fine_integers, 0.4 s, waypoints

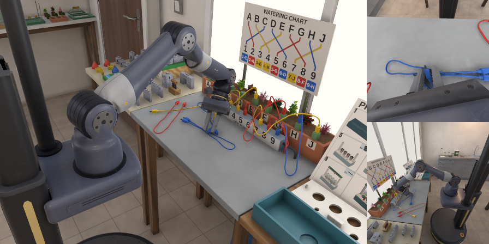R 527 36 840, -54 -30 -79, -48 88 0, 22. Base. Camera -159 -787 1532, 48 70 -53, 83 -55 1
52737,3624,83986,6131,-24113,2162,2173,0,0,0

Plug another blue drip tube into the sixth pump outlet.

53471,3806,84001,6144,-24117,2161,2177,-4,-6,-4
